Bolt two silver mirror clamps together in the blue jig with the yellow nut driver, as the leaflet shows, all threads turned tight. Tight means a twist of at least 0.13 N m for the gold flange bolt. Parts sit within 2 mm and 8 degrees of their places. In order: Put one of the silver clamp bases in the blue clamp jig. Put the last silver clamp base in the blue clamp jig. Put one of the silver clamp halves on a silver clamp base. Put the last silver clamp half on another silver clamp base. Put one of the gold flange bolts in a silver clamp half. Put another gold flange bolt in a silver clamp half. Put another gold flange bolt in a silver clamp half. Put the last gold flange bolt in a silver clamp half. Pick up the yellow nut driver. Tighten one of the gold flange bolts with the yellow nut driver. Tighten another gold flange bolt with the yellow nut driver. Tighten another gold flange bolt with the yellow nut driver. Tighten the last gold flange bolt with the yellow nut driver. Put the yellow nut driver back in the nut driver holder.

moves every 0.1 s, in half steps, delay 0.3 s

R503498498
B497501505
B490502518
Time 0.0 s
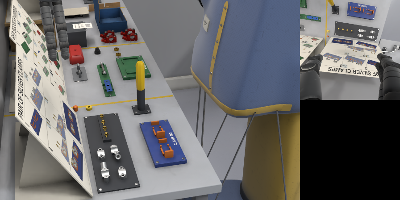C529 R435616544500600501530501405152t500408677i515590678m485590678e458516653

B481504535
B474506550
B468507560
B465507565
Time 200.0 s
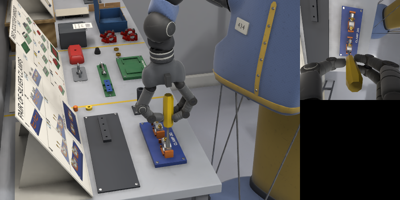C529 R508667528507600502596493526018t500479658i515519659m485520660e457541620

R503486498498422501500e531468492
R503484500500406500500e537460493
R502480506500404500500e539458496
R501480509498402501500e538456502
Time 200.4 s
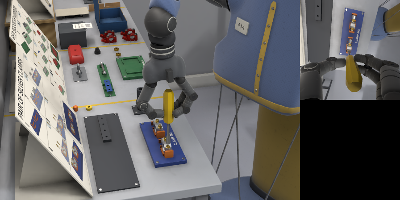C529 R508664528505600503589494546018t500479658i515519660m485520660e461536620

R502482513498400501500e540458503
R502486516500398500500e539460506
R502492516500398500500e536464506
R500496517500398500500e533466508
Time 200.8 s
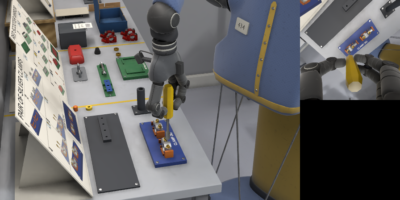C529 R508661529503600505544494590018t500479658i515519660m485520660e468528620

R502496516498398501500e531468509
R502498516498398501500e529470513
R502496513498398501500e528472512
R501498512500400500500e527474510
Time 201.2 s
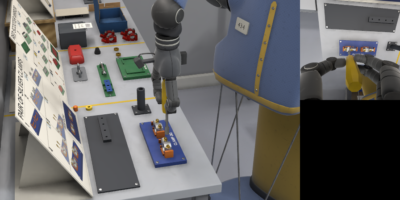C529 R507659533498600506470494595018t500479658i515519660m485520660e476519622

R502496506500400500500e525476511
R502498503500398500500
R504496502500416500500
R503496500498456501500
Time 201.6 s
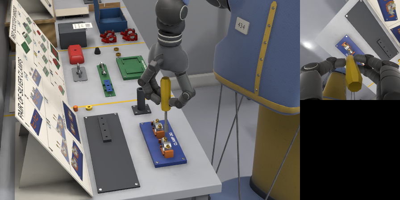C529 R507659536494600502409494540018t500479658i515519660m485520660e485511625

hold
R502498499500500500500
hold
hold
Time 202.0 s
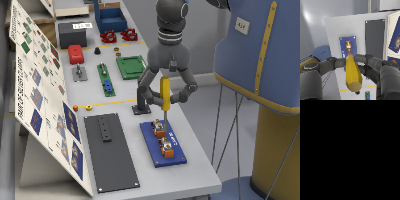C529 R507659536494600499400494493018t500479658i515519660m485520660e487509627

hold
R504514499501502502500
R503528498501504502500
R503526498501504502500
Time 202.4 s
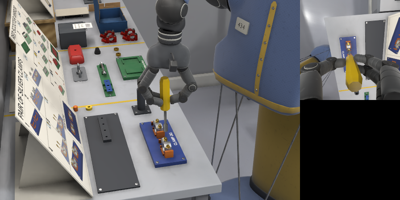C529 R507659536494600499400494493018t500479658i515519660m485520660e487509627

R502516499e499508486
R503514500
R503512500500506500500
R503508500500542500500
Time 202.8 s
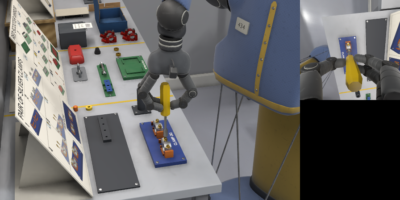C529 R507664536493600500400493495018t500479658i515519660m485520660e486512623

R502502499500580500500e477522489
R500502497500598500500
R500502497502602499500
R500502497502604499500e463534493
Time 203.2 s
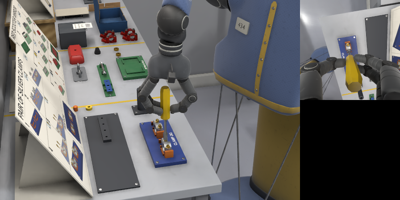C529 R507666536493600501401493508018t500479658i515519660m485520660e485513621

R500502497501604502500
R502502499501604502500
R503502500502602499500e455540506
R498502501502602499500
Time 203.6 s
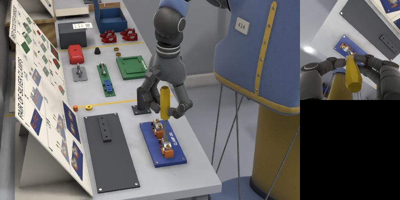C529 R506666536496600506439493579018t500479658i515519660m485520660e477520620

R500502500500602500500e454540511
R500502500500604500500
R501502502502602499500e455538516
R501502502502600499500
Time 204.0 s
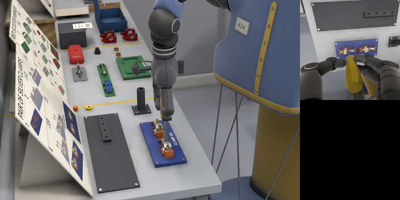C529 R506666536501600507501493600018t500479658i515519659m485520660e470526621

R503502500500598500500
R501502502500598500500e461538518
R502502503502598499500
R502502503502596499500e470532517
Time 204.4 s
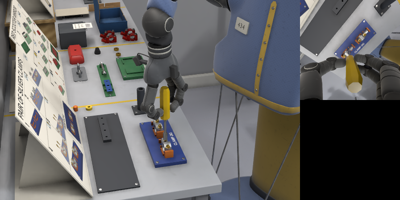C529 R506666536506600504569493572018t500479658i515519660m485520660e460534625

R504502502500594500500
R505502504500594500500e477528512
R504502502502596499500
R504502502502594499500e482524503
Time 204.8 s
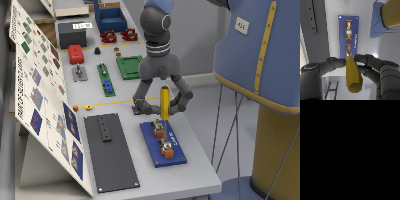C529 R505666536507600499600493500018t500479658i515519660m485520660e452542630

R506502501502594499500
R507502503501594502500e489518498
R506502501501594502500
R506502501502594499500e494514492
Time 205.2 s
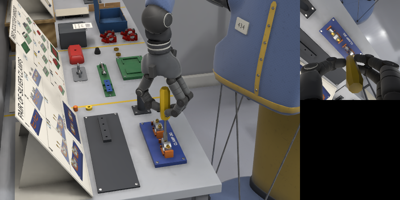C529 R506666537505600495577493436018t500479658i515519660m485520660e448546631

R506502501502594499500
R506502501500594500500e499512486
R504502499500578500500
R504502499500542500500
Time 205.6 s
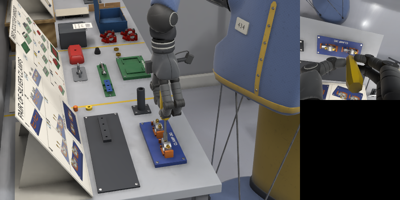C529 R506666537501600493526493404018t500479658i515519660m485520660e448548630

hold
hold
R503502500501496502500
R503502500501490502500t500501500i500499500m500498500
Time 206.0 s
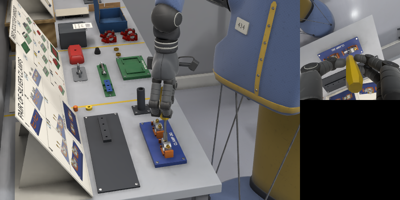C529 R506666537498600493474492404018t500479658i515519660m485520660e448549628

R503502500502484499500t500499500i500501500m500501500
R503502500502474499500t500498500i500502500m500502500
R502502499502448499500t500497500i500504500m500504500e500496507
R502498499503420500500t500496500i500504500m500504500
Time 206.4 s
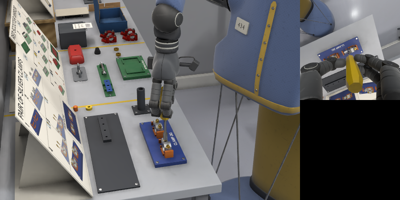C529 R506666537497600493478492403018t500479658i515519660m485520660e448549628

R500494500503408500500
R502496499503406500500i500503500m500502500e508484501
R500496497502406503500t500498501
R502494496502406503500
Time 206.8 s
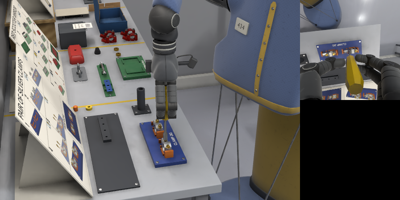C529 R506667537500600494514494401024t500476658i515523660m485523660e448548628

R503496498502406503500e519478492
R502496499502406503500
R502496499501404504500e526472491
R503496498501402504500
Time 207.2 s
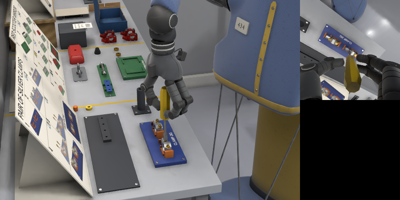C529 R506666536502600498580497440029t500473659i515525660m485525660e453542627

R502496499500402503500
R503496498498402501500e516480501
R503498500500402500500
R504498499500402500500e519478499
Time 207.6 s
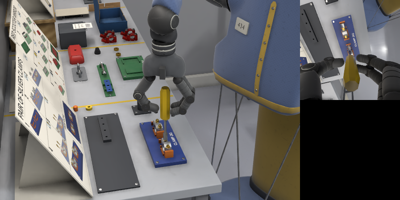C529 R506666536500600500600500499030t500473659i515525660m485525660e457537626

R503498498498402501500
R503498498498404501500
R503496500498404501500e518480502
R503496500500402500500
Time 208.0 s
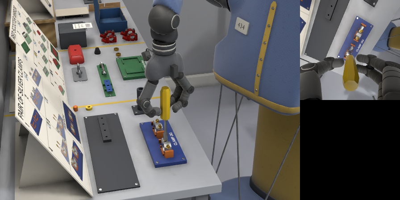C529 R506666536500600500568500573030t500473659i515525660m485525660e462531626

R504498499500402500500e520480500
R504498499498402501500
R503498500498402501500e520480500
R503496500500402500500
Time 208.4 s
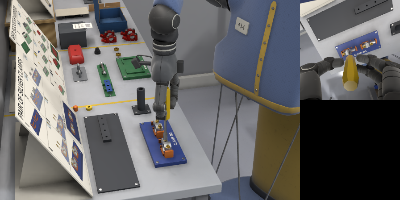C529 R506666536500600500502500600030t500473659i515525660m485525660e467526626

R503498500500402500500e522480499
R503498500500402500500
R503496500498404501500e523480501
R504496499497404500500
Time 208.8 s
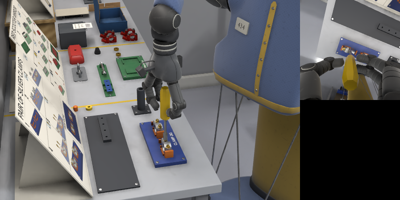C529 R507666536500600500435500576030t500473659i515525660m485525660e472521625

R503498500500402500500e523480498
R503498500500402500500t500506500i500495500m500495500
R503498500500402500500e526480496
R501498502500406500500m500495500
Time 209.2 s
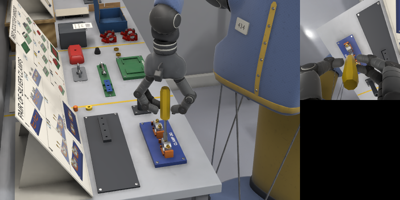C529 R507666536500600500401500513030t500473659i515525660m485525660e478517625

R501498502500438500500t500503500i500496500m500496500
Rt500499499i500500499m500499499
R502498499500512500500t500501498i500499499m500498498
R502498499500534500500t500503497i500498498m500497498e490508500
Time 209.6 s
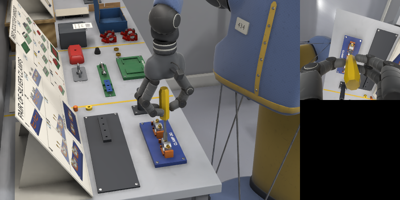C529 R507666536500600500416501447020t500478659i515521660m485521660e483513625

R503498498500560500500t500503498i500498499m500498499
R504498499500584500500t500504499i500497500m500497499
R504498499500596500500i500497500m500496499e470524502
R502498499500598500500
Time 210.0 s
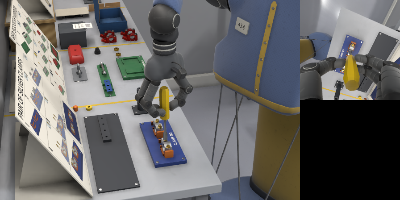C529 R506666536501600500409501458019t500478658i515520659m485520660e481514625

R503498498501598502500i500497499
R503500498502598499500i500496499m500495499e473524497
R503500498500598500500
R503500500500598500500
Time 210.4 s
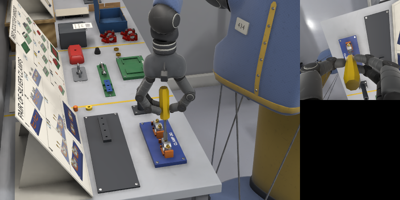C529 R507666536500600499404501527019t500479658i515520660m485520660e475519626

R503500500502598499500e472528498
R502500499502598499500
R503500498501598502500
R502500499501598502500e476526498
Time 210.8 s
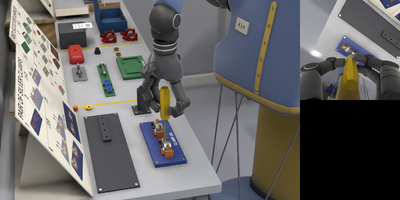C529 R506666536500600499447501585019t500479658i515519660m485520660e469524626

R503500500500598500500
R503500500500598500500e476524500
R502500499500598500500
R502500499500600500500e479524498
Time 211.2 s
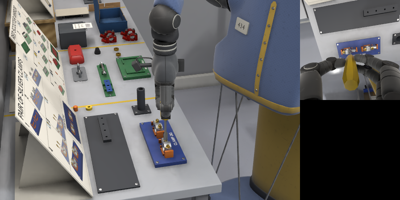C529 R506666536500600500508500600019t500478658i515519660m485520660e466528626

R501500502502600499500
R501500502502598499500e480526500
R501500502501598502500
R504500499501598502500
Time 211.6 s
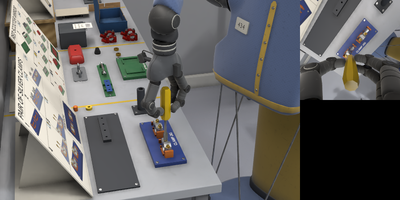C529 R506666536500600500579500561019t500478658i515519660m485519661e460534626

R504500502500598500500e482526498
R503500500500598500500
R503500500503598500500e485522496
R503500500503598500500
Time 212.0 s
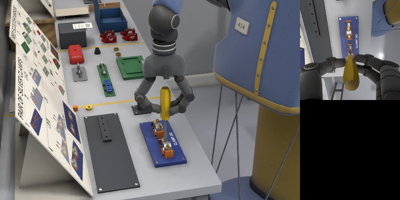C529 R506666536500600500600500492018t500479658i515519660m485519660e456539626

R503500500501598502500e483524497
R503500500500598500500
R506500501500598500500e484524499
R506500501502598499500
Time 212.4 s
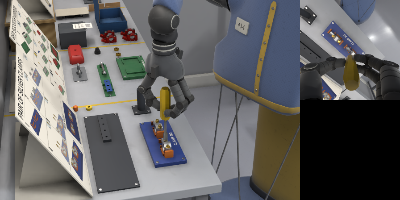C529 R506666536500600500569500428018t500479658i515519660m485519660e453544625

R504500499503598500500e486522495
R504500499503594500500
R504500499501562502500
R504500499500524500500e496506501
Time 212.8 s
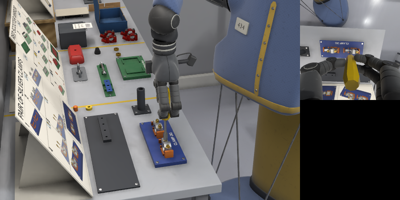C529 R506666537500600500512500401018t500479658i515519660m485519660e450547625

R503500500
hold
Rt500503499i500497498m500497498
R502500499500496500500t500501499i500499499m500499499
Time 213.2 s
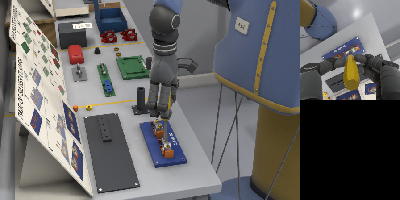C529 R506666537500600500466500406018t500479658i515519660m485519660e449550624

R502500499500492500500t500499500i500501500m500501500
R503500500500484500500t500498500i500502500m500502500
R503500500500474500500t500497500i500504500m500504500
R502498499500448500500t500495500i500505500m500505500
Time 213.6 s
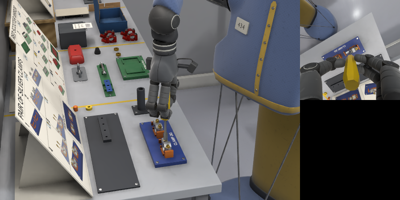C529 R506666537500600500467500406019t500478658i515520660m485520660e449550625

R502496499500422500500t500496500e511482502
R502496499498408501500t500498500m500503500
R503496500498406501500
R503496500500404500500e512480503
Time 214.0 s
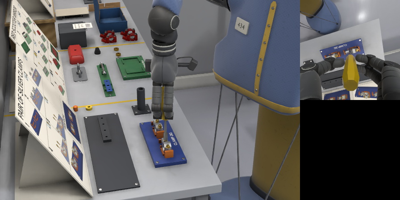C529 R506666537501600500505500400028t500473658i515524660m485524660e450548625

R500496500500404500500
R500496497498406501500e514478502
R500498497498406501500
R502496499498404501500
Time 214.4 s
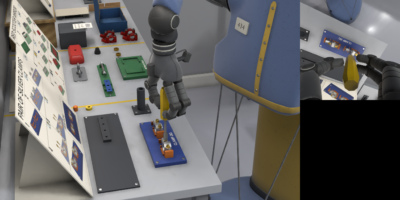C529 R506666537500600501562500422030t500473658i515525660m485526660e452544625

R502498499500404500500e514480502
R502498499500402500500
R503496498498400501500
R504496499498400501500e517478503
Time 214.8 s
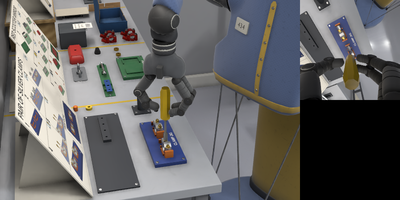C529 R506666536500600500598500481030t500473658i515525660m485526660e455540626

R504498499500402500500
R504498499500402500500e519478499
R503498498498400501500
R502498499498400501500e518480502
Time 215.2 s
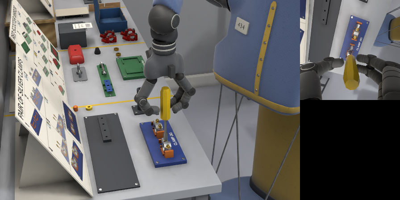C529 R506666536500600500585500553030t500473658i515525660m485526660e459535626

R503498500498402501500
R504498499500402500500e518480502
R504496499500400500500
R504496499500400500500e520478500
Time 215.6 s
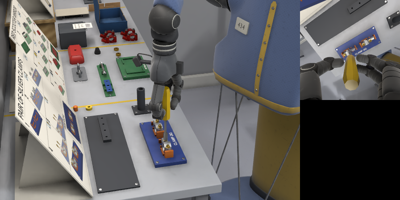C529 R506666536500600500527500596030t500473658i515525660m485526660e464529626

R503498500497400500500
R503498500498400501500e521478502
R504498502500402500500
R504496499500402500500t500506501i500495501m500495500e526478498
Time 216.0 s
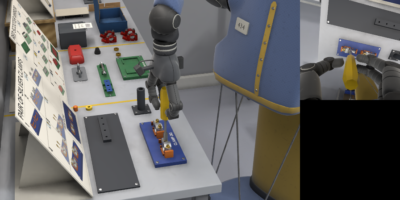C529 R506666536500600500446500584030t500473658i515525660m485526660e470523626

R503496500498400501500
R503498500498410501500i500495500m500495500
R503498500500448500500t500503500i500496500m500495500
R500500500500490500500t500499499i500499499m500499499
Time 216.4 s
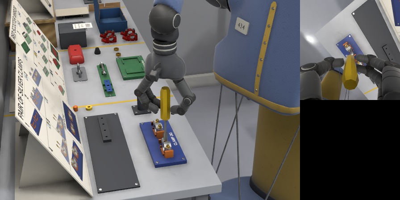C529 R507666536500600500403500526023t500477659i515522661m485523660e476518626

R502500499500520500500t500501498i500498499m500498499e494506499
R503498500500540500500t500503497i500497498m500497498
R504498499500568500500i500498499
R502498499500590500500t500504499i500496499m500496499e472522498
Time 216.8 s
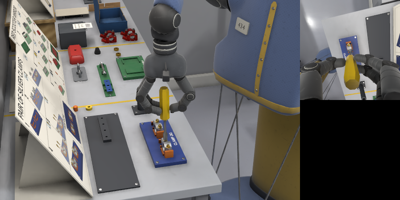C529 R506666536500600500400500509020t500478658i515520660m485521660e477517626

R500498497502598499500t500504499
R503498498502598499500e472526498
R503500498500600500500t500504498m500496498
R502500499501600502500e476524500
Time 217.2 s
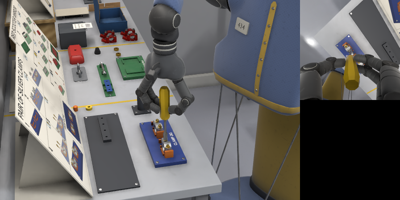C529 R506666536500600500418500557019t500478658i515519660m485520660e473520626

R503500500500598500500
R503498500500598500500e476524500
R503498500502600499500
R502500499502600499500e478526496
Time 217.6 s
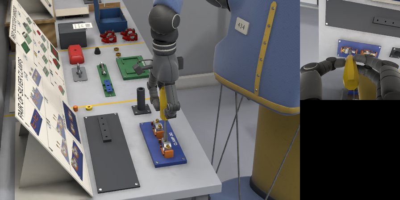C529 R506666536500600500478500597019t500478658i515519660m485520660e468525626

R502500499500600500500
R503500500501598502500
R501500502501598502500e480526497
R502500499500600500500
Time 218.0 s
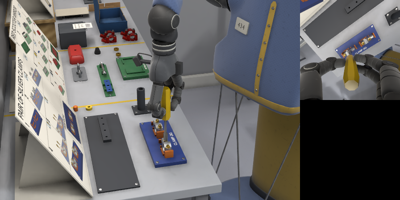C529 R506666536500600500558500582019t500478658i515519660m485520660e462531626

R503498500500600500500e480524500
R503500500502598499500
R503500500502598499500e483524497
R503500500501600502500
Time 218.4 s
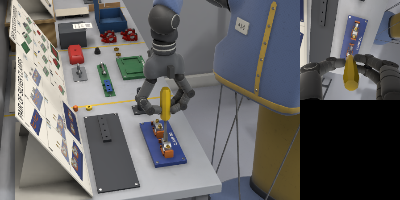C529 R506666536500600500595500530019t500479658i515519660m485520660e458536626

R503500500501600502500e483524497
R503500500500598500500
R503500500500596500500e483524500
R504500502503596500500
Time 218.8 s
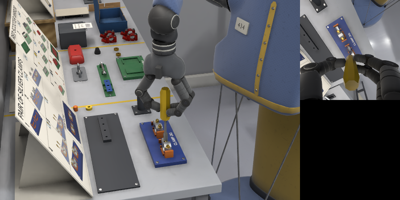C529 R506666536500600500587500450018t500479658i515519660m485520660e454541625

R506500501503596500500e486522495
R504500499500594500500
R503500500500594500500e486524498
R503500500503594500500
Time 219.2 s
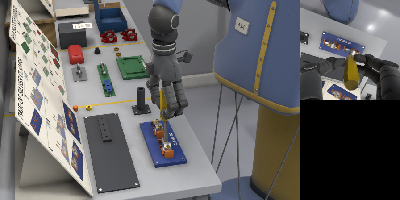C529 R506666537500600500532500405018t500479658i515519660m485520660e451546625

R503500500503578500500e492516496
R504500499500540500500
hold
hold
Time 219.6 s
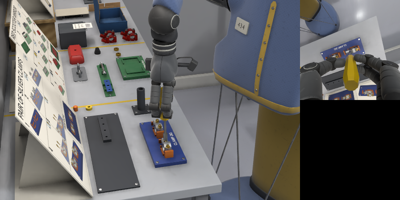C529 R506666537500600500473500404019t500479658i515519660m485520660e449549625

R502500499500496500500t500503499i500497499
R502500499500490500500t500501500i500499500m500499500
R503500500501484502500t500499500i500501500m500501500
R503500500501474502500t500498500i500502500m500502500
